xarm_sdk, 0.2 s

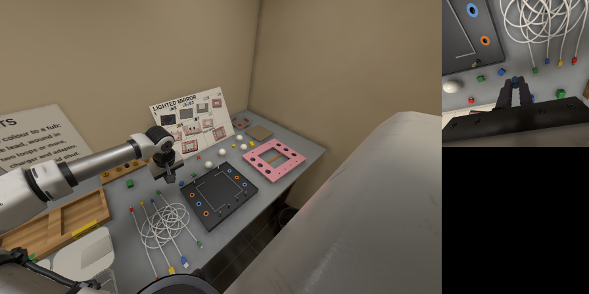R 660 -126 85, 17 1 -98, -2 100 0, 15. Base. Head -38 40. Camera 237 -52 574, 60 -47 -65, -62 -79 0
arm.set_servo_cartesian([659.8, -126.2, 84.8, 179.9, 10.0, -178.9])
arm.set_gripper_position(113)
base.move(0.0, 0.0, 0.0)
head.move(-38.1, 40.4)

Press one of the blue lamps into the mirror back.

arm.set_servo_cartesian([599.0, -147.8, 84.9, 180.1, 9.6, -178.9])
arm.set_gripper_position(62)
